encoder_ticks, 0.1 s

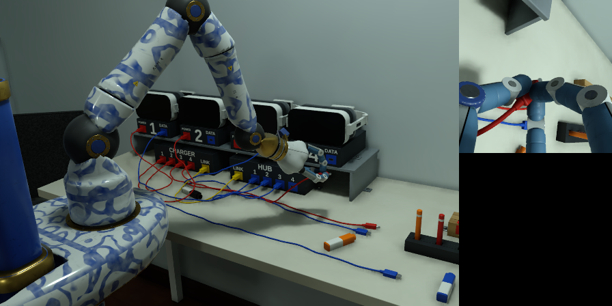R joints 25 39 -3 124 3 -40 61, 566 -280 134, 72 -43 -55, -20 -88 43, 3, tips 0 -12 145, 2 1 140, -11 7 145. Torso joints 572. Base. Camera -521 -792 612, 75 57 -33, 58 -81 -6
2334,2492,2013,3461,2081,1594,2737,3,0,-12,145,2,1,140,-11,7,145,572,0,0,2048

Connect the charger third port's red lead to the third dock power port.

2401,2462,2054,3499,1909,1575,2768,0,0,-2,139,-2,-1,137,1,-7,135,572,0,0,2048
